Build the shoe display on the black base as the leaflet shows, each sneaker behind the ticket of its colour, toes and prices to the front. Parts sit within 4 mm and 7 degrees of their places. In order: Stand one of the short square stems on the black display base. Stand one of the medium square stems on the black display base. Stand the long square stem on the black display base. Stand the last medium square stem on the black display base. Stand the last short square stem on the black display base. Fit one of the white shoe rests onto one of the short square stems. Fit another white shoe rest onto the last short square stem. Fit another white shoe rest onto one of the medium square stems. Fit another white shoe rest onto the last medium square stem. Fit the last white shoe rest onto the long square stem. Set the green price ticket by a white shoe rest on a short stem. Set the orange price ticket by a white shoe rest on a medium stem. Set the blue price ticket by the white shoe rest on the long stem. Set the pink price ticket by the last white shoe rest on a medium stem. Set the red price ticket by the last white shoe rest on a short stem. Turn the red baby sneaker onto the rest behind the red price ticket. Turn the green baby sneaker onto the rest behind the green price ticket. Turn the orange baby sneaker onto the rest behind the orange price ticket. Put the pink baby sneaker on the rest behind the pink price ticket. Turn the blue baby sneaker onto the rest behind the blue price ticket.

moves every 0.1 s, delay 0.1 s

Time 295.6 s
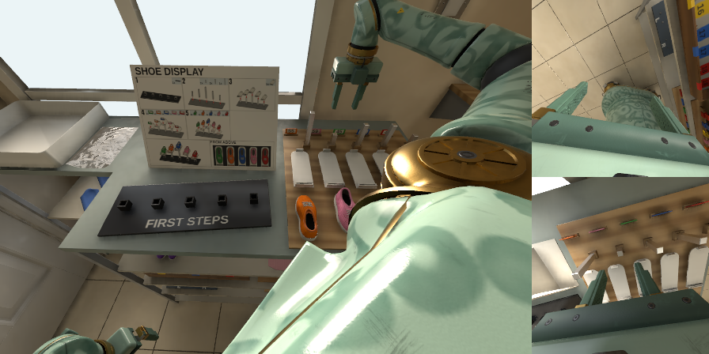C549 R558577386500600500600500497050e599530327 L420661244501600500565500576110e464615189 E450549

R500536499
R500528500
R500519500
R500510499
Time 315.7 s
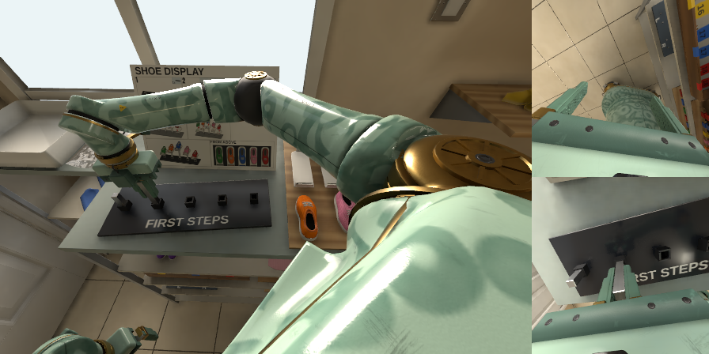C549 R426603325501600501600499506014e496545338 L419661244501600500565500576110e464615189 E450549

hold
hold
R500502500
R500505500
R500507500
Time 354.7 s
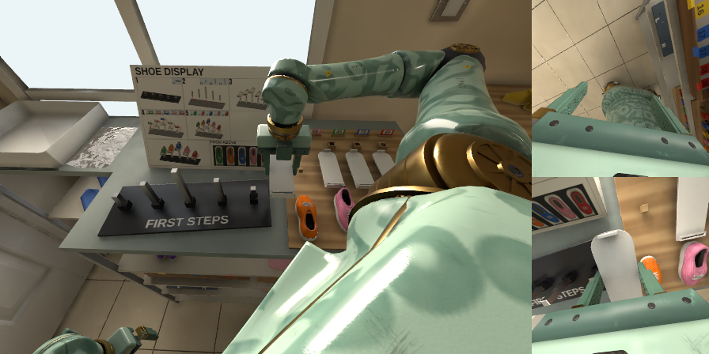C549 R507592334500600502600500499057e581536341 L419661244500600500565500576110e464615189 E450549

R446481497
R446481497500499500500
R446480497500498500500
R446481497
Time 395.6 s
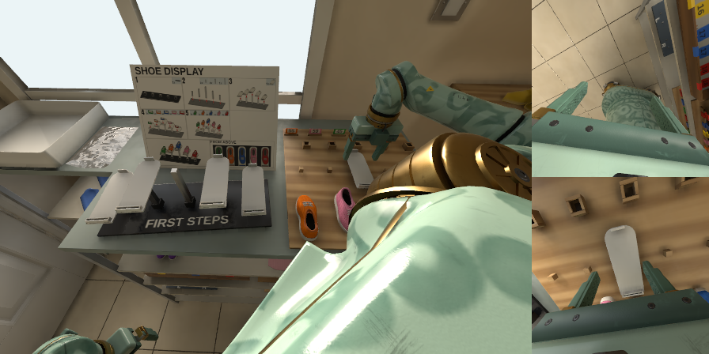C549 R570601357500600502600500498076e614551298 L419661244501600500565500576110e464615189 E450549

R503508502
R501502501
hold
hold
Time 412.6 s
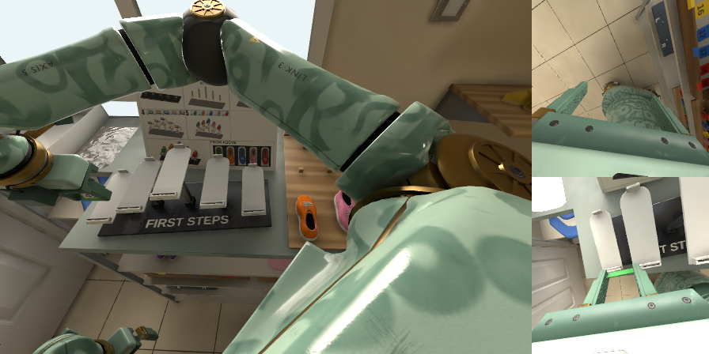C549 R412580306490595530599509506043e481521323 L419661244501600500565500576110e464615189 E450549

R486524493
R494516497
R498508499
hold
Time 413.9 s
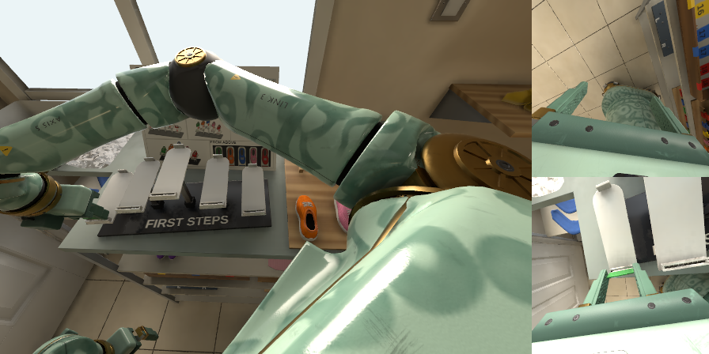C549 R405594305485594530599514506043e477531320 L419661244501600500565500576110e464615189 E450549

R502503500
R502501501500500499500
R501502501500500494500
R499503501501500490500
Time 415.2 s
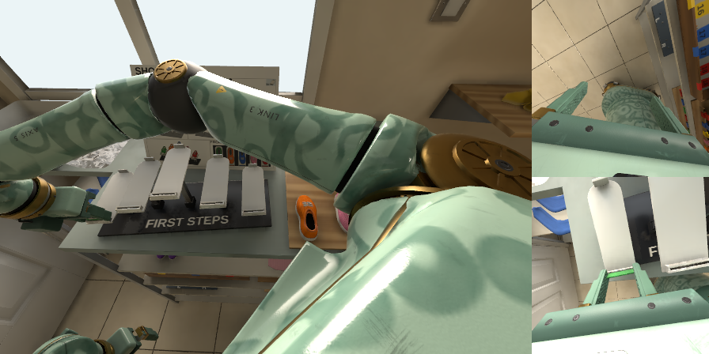C549 R405597306497595530600501506043e473532314 L419661244501600500565500576110e464615189 E450549

R500500500500500500513
hold
R501499500
hold
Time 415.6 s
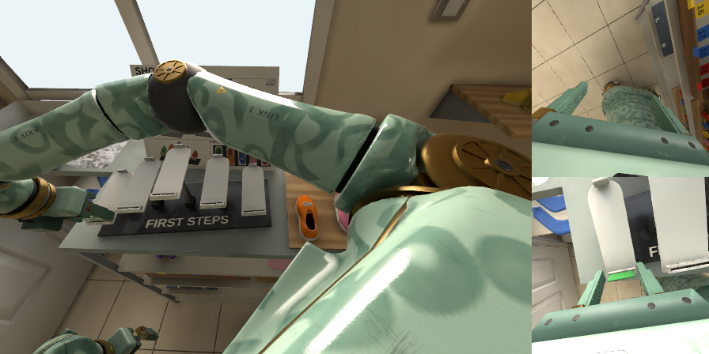C549 R405597306497595530600501506056e473532314 L419661244501600500565500576110e464615189 E450549

hold
hold
R500487499
R502474500500500500506
R510463505
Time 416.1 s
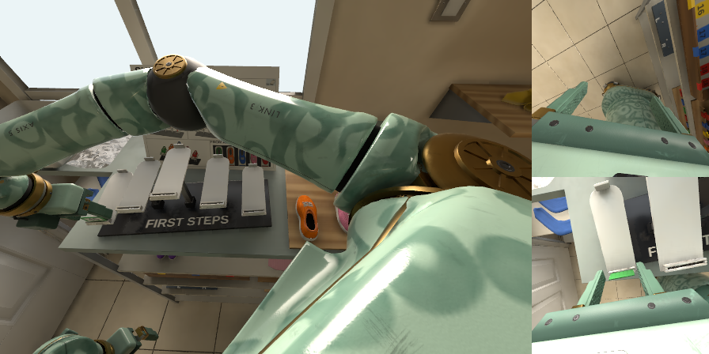C549 R405593306497595530600501506057e473531314 L420661244501600500565500576110e464615189 E450549

R520458511500501500500
R534462519
R547472525499501499500
R555481528
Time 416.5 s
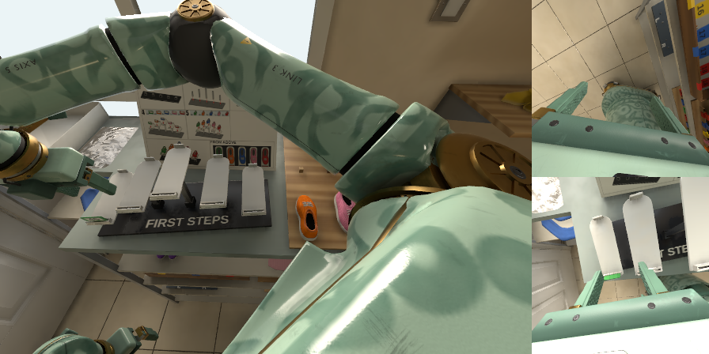C549 R416578312497595530600502506062e481519322 L420661244501600500565500576110e464615189 E450549

R557487528499502499500
R558492527
R560495526
R561496525500502499500
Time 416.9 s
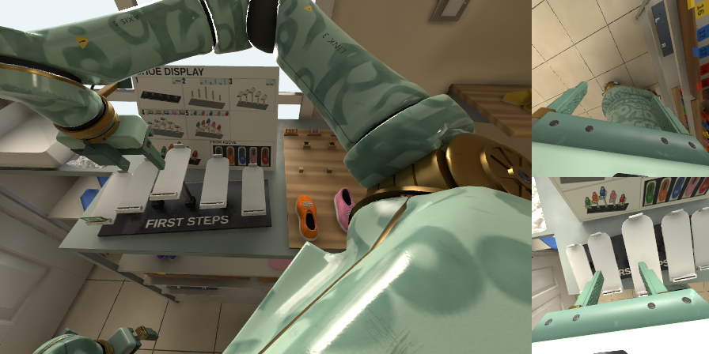C549 R440573324497596530600502504062e502513339 L419661244501600500565500576110e464615189 E450549

R561496523
R561495521499501498500
R563495519499501498500
R563495517
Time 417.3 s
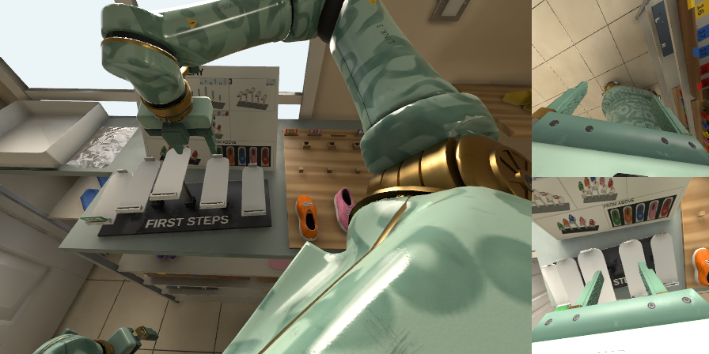C549 R462571332498596529600502503062e528513348 L419661244501600500565500576110e464615189 E450549

R563495516500502499500
R563495516
R563494516499502499500
R563494518
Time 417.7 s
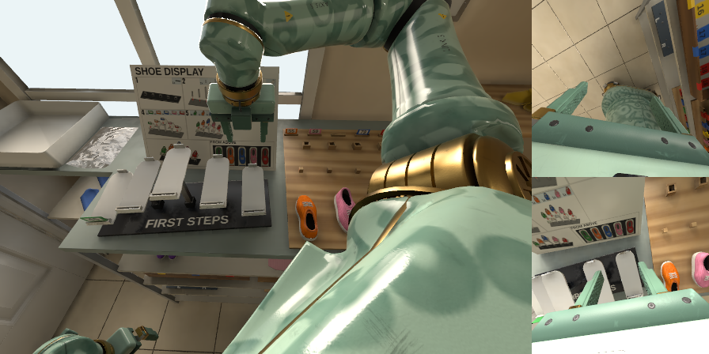C549 R489569339498596529600502501062e558517348 L419661244501600500565500576110e464615189 E450549

R561495522
R555496529
R549496538500501498500
R537495549
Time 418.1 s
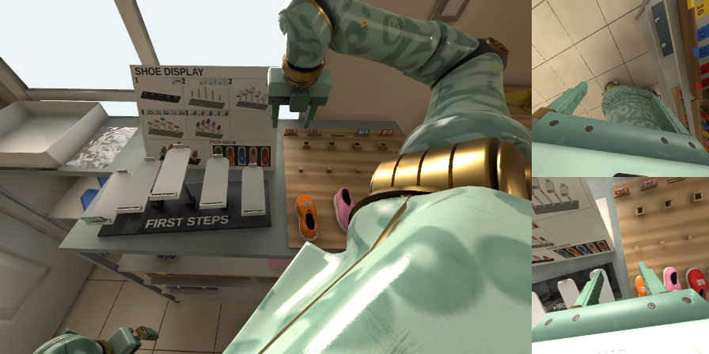C549 R517566351498596528600502500062e585533339 L419661244501600500565500576110e464615189 E450549

R525494556
R512488558500501499500
R503478555
R499461542501501499500
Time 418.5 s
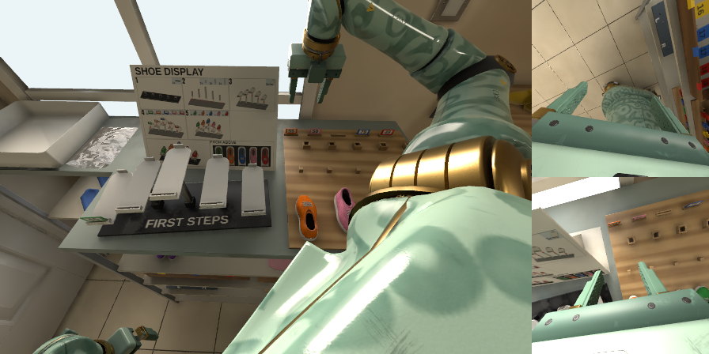C549 R526562374499596526600501499062e590538335 L419661244501600500565500576110e464615189 E450549

R498447529
R498442522e477468510
R499448520e480466506
R499467521501501500500
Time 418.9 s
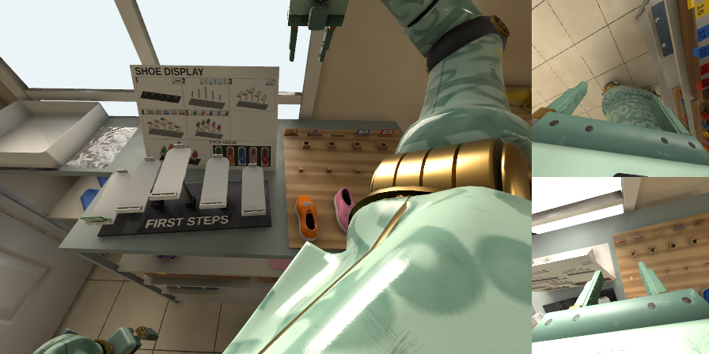C549 R525540387500596527600501499062e581526341 L419661244500600500565500576110e464615189 E450549

R499493522
R499524523
R499547523
R499558522
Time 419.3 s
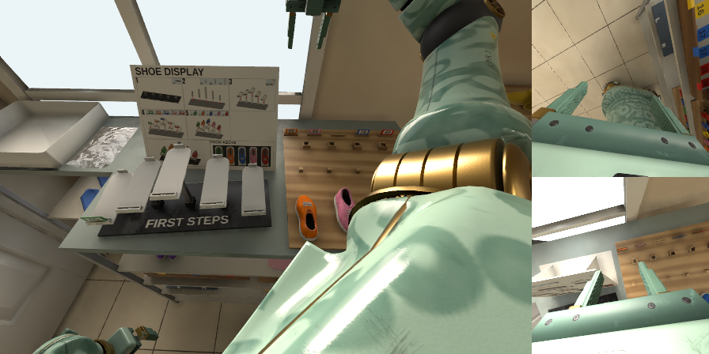C549 R525539395500596527600501498062e576521343 L419661244501600500565500576110e464615189 E450549

R499561520501501500500
R500562516
R500563511
R500564506
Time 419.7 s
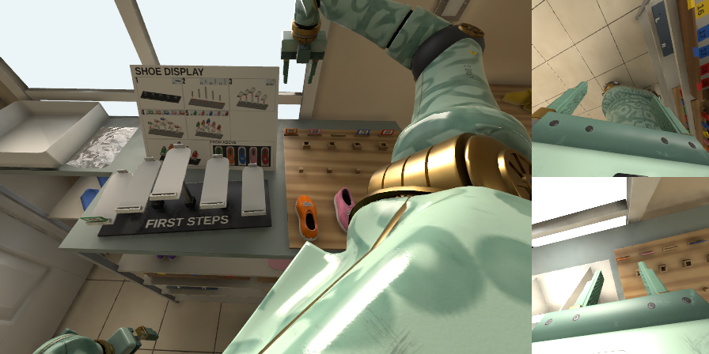C549 R524568404501596527600500497062e577529343 L419661244501600500565500576110e464615189 E450549

R501564501
R501561499
R501555499
R501541499
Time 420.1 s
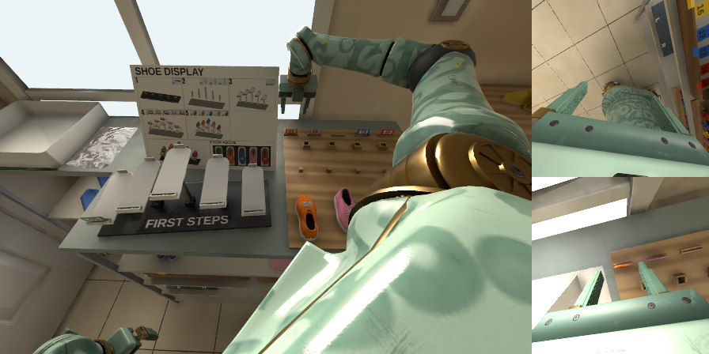C549 R524595406501596527600500497062e578535343 L419661244501600500565500576110e464615189 E450549

R500526499
R500512499
hold
hold
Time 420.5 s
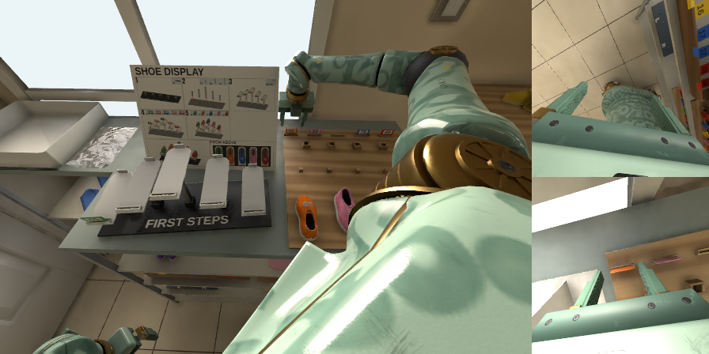C549 R524604406501596527600500497062e577537344 L419661244501600500565500576110e464615189 E450549

hold
R500500499
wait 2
R500504499
R500509499
R500515499500501500500
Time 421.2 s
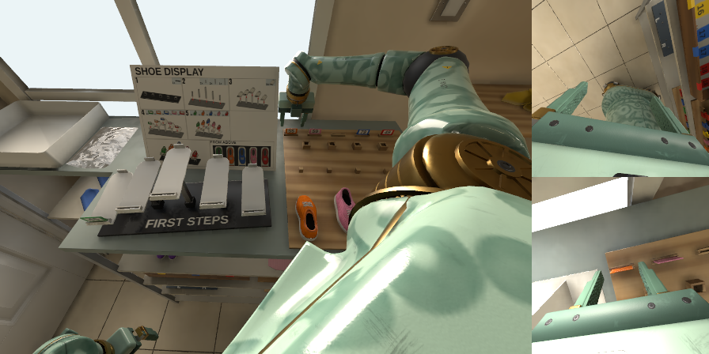C549 R524605405500596528600500497062e577537344 L419661244501600500565500576110e464615189 E450549

R500517499
R500514499500501500500
R500508500
R500504500
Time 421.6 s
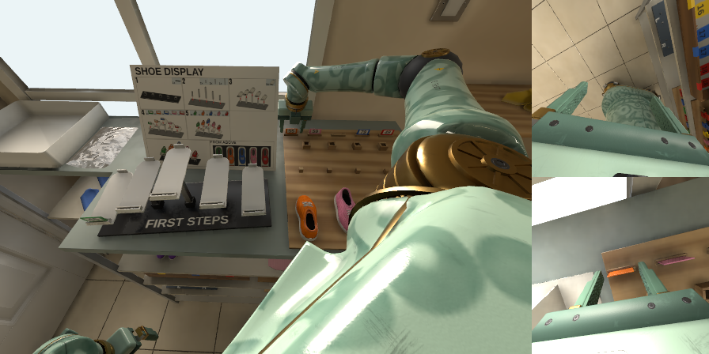C549 R524611405501596527600500496062e576538344 L419661244501600500565500576110e464615189 E450549

hold
hold
R500499499500500500460
R500499499500500500460
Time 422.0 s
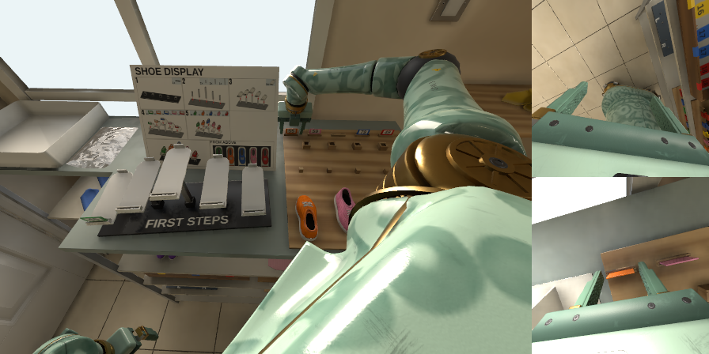C549 R524613405501596527600500496062e575538345 L419661244501600500565500576110e464615189 E450549

R500499500500500500460
R500499500500500500490
R500498500500500500490
R500490499500500500490
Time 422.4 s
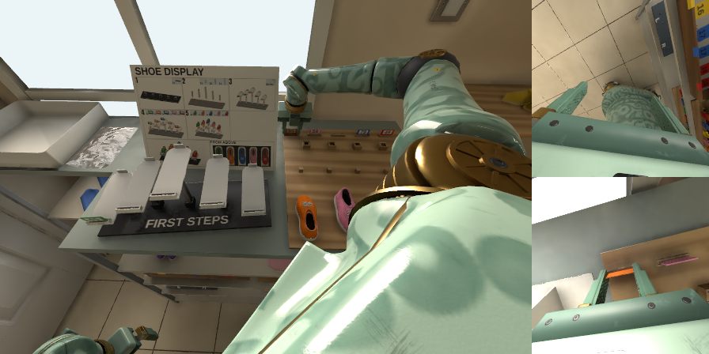C549 R524613405501596527600500496043e575538345 L419661244501600500565500576110e464615189 E450549

R502481497
R508476486
R514474474
R514477461500499501500
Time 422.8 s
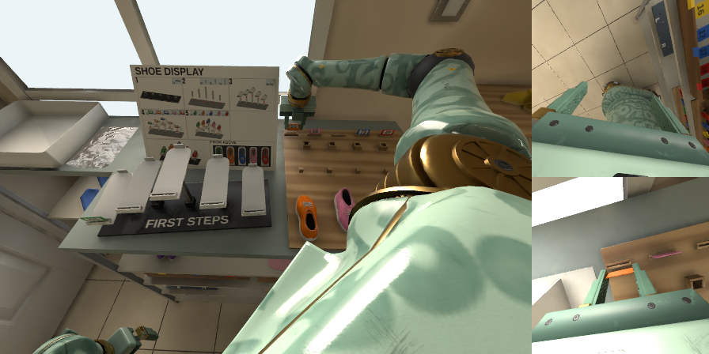C549 R526605401501596527600500496043e579537342 L419661244501600500565500576110e464615189 E450549

R509482452
R503484447499499501500e527506477
R499486446499499501500e521507480
R496486446e516506484
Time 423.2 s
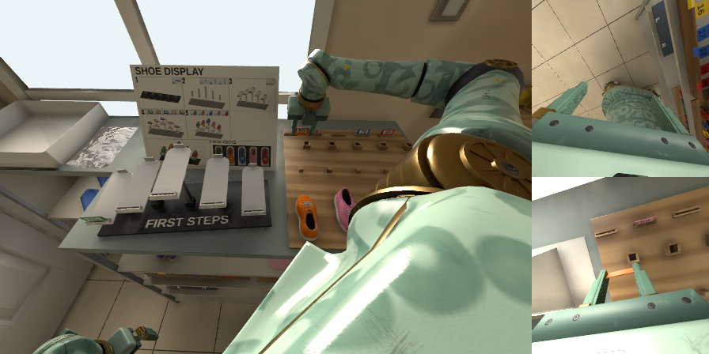C549 R529596381499596528600502497043e593538333 L420661244501600500565500576110e464614189 E450549

R492485447499499500500e509503491
R482485451499499500500e498499502
R471485457e485495515
R462486463499499501500
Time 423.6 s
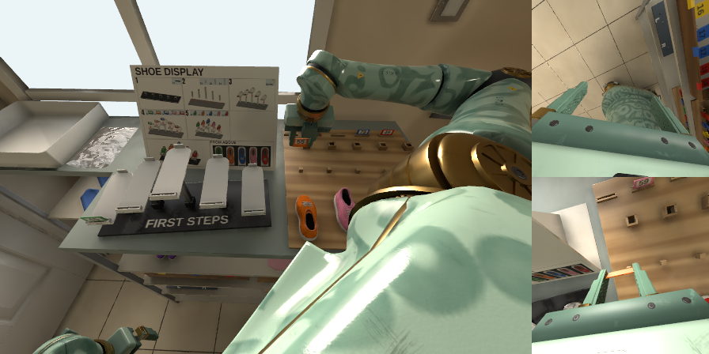C549 R523590360498596529600503499043e596540329 L419661244500600500565500576110e464615189 E450549

R457485468
R454485471
R452485473
R450485476500499501500
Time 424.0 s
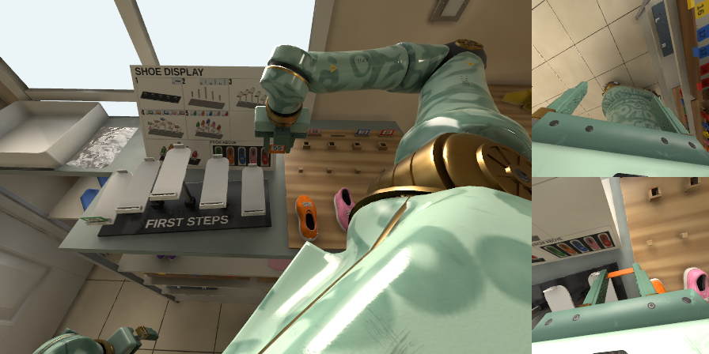C549 R507584348497596529600504499043e581534342 L419661244500600500565500576110e464615189 E450549

R450485478
R449485478500498502500
R450485478500498502500
R450485477500499502500
